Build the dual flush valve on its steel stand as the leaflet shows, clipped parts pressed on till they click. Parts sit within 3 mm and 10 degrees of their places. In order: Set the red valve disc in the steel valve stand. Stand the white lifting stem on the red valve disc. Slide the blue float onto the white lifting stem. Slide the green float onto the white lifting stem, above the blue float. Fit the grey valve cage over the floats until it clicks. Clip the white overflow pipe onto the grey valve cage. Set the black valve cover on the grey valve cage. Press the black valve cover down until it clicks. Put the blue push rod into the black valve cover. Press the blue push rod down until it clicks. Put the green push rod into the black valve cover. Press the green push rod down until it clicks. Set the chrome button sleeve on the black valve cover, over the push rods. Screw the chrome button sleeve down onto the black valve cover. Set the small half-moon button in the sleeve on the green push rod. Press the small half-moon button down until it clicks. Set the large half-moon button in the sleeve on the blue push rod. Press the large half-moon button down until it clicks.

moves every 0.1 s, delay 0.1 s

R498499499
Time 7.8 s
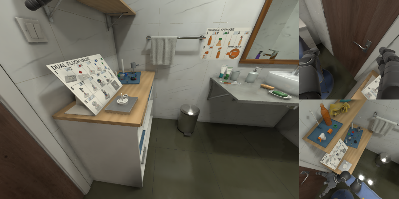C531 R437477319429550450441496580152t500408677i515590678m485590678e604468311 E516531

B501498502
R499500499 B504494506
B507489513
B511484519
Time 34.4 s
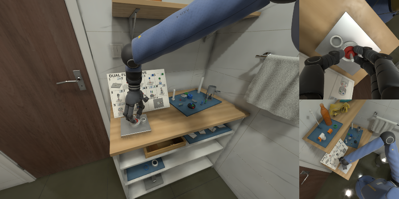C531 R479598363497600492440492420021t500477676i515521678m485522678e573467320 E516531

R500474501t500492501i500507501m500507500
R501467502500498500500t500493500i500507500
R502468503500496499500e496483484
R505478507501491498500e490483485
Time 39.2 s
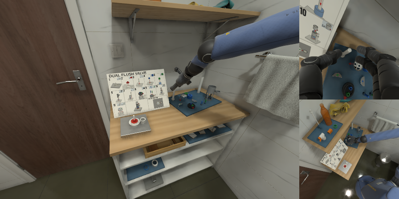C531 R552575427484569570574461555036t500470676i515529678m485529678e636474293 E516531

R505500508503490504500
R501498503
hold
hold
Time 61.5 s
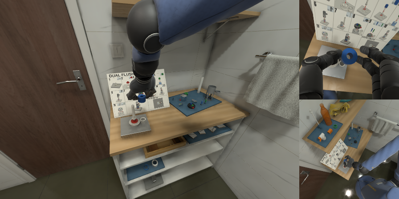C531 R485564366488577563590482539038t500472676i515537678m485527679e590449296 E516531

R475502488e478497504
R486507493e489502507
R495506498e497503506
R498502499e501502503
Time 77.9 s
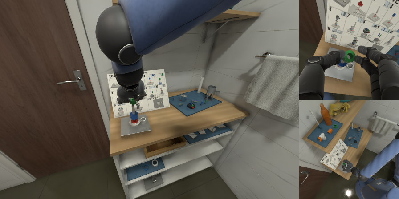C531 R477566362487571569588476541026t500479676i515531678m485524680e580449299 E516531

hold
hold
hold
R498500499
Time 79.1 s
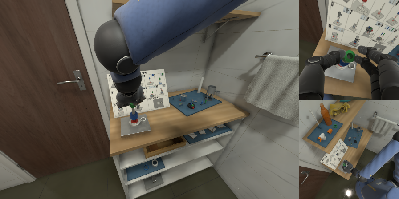C531 R477570362488571569587475541026t500479676i515531678m485524680e577449301 E516531

R499505500
R499505500
R498505499
R498505499
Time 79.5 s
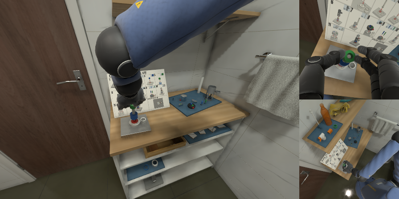C531 R477573362488571569587475541026t500479676i515531678m485524680e576451303 E516531

R499505499
R499505499
R499504499
R499504499
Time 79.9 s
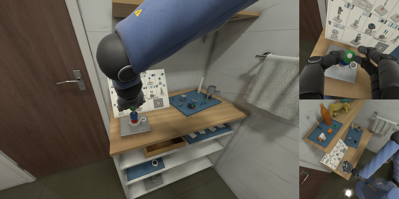C531 R477575362488571569587475541026t500479676i515531678m485524680e575452304 E516531

R499505500
R499505500
R499505499
R499505499
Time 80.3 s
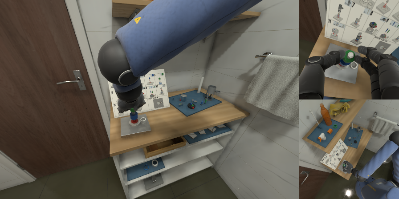C531 R477577362488571569587475541026t500479676i515531678m485524680e574453306 E516531

R499505499
R499505499
R499505499
R499505499
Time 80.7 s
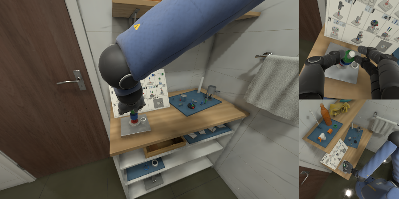C531 R477580362488571569588475541026t500479676i515531678m485524680e574454307 E516531

R499505499
R498505500
R498505500
R499503499
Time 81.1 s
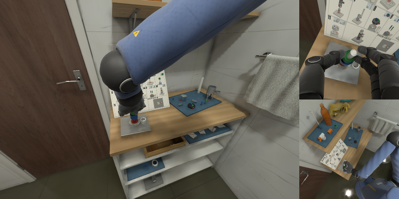C531 R477582362488571569587475541026t500479676i515531678m485524680e572455309 E516531

R499499499
hold
hold
hold
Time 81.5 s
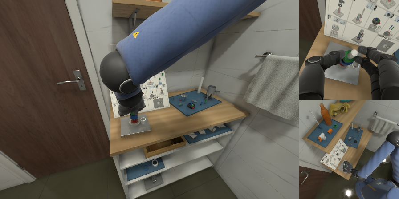C531 R477582362488571569587475541026t500479676i515531678m485525680e572455309 E516531

hold
Rt500499501m500494498
R499498500m500498499
Rt500500499m500501500
Rt500500499i500502500m500502500
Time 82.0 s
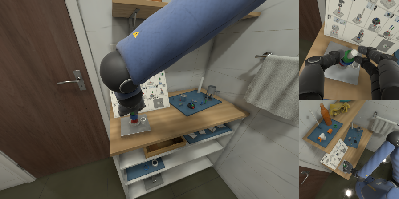C531 R477582362488571569587475541029t500476677i515531678m485525680e573455309 E516531

Rt500499499i500504500m500503500
R498499499t500497500i500505500m500503500
Rt500493500m500507499
Ri500501500m500504498
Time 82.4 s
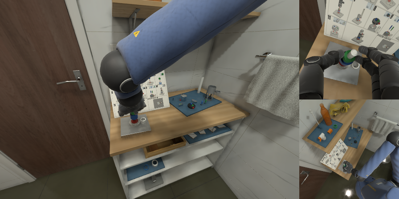C531 R477582362488571569587475541034t500475676i515535678m485529680e573455309 E516531

Rt500495500i500497500m500502498
Ri500495500m500499499
Ri500494500
Ri500496500m500499500
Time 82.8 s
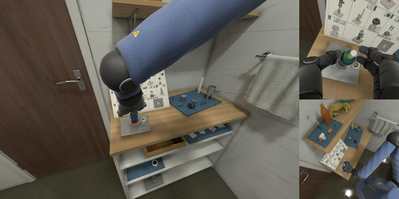C531 R477582362488571569587475541040t500469676i515533678m485531678e573455309 E516531

hold
hold
R500489495t500491500i500509500m500508500
R501478490t500484500i500516500m500515500
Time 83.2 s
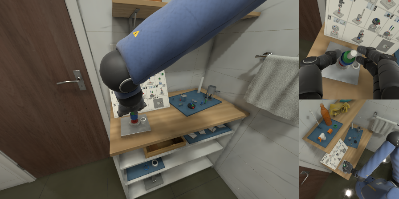C531 R477580361488571569587475541041t500467676i515531678m485532678e573454307 E516531

R502470488
R505468491499500501500i500509500
R515469503498501505500e545497484
R526472514497502508500
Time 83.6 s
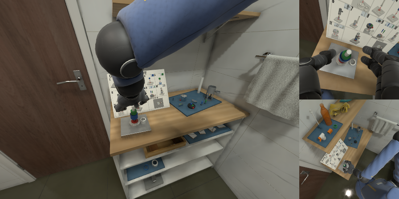C531 R480568359486571569588478541069t500453676i515545678m485545678e585450300 E516531

R536481521498503507500
R541490524499505505500
R542495525499506502500
R543497525499506501500e540514492
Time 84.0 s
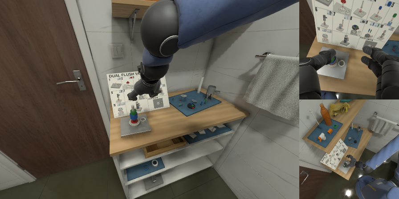C531 R497562369485572568592486536069t500453676i515545678m485545678e608456296 E516531

R544498524500506501500
R545498524500507500500
R544498525500507500500
R543499525500507501500e531515492
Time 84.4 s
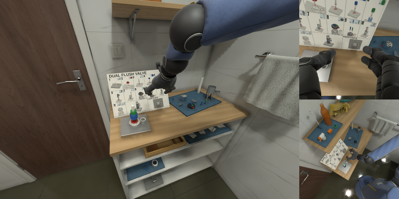C531 R517562380490573568595488527069t500453676i515545678m485545678e623462293 E516531

R544498525500507501500e530515490
R544498524500507500500e528515491
R544498524500507500500e527516492
R544498524500506501500e526516491
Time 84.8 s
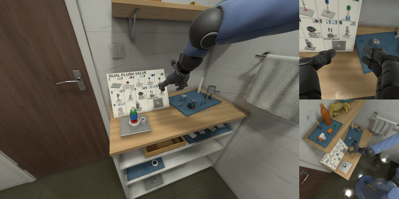C531 R537562390495573568598489518069t500453676i515545678m485545678e635468288 E516531

R544498525500506501500
R544498525500507501500
R543498525501507501500
R544498524501506500500e518514493
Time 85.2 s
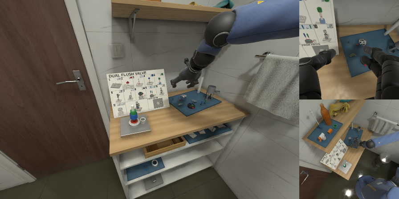C531 R557561401500573568599492509069t500453676i515545678m485545678e645475285 E516531

R545499524500506500500e517513493
R544500524500506501500e517514494
R544502523500505501500
R545503523500504501500
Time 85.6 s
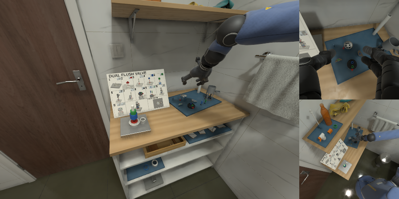C531 R577562412504574567600493501069t500453676i515545678m485545678e651480282 E516531

R545504522499504501500
R545505522499504501500
R544504522500504501500e512514497
R545504522500504501500
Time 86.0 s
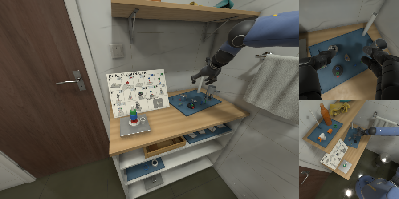C531 R597565422506575566600496495069t500453676i515545678m485545678e657487280 E516531

R545504522500503501500
R545505523500503502500
R544504521500503502500
R539504519500503501500
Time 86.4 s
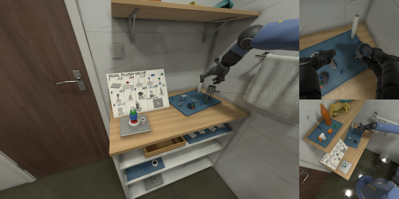C531 R617568432507576564600499491069t500453676i515545678m485545678e661493280 E516531

R531502515500502501500
R523501511e502507503
R513500506500501500500e501504502
Re501503501
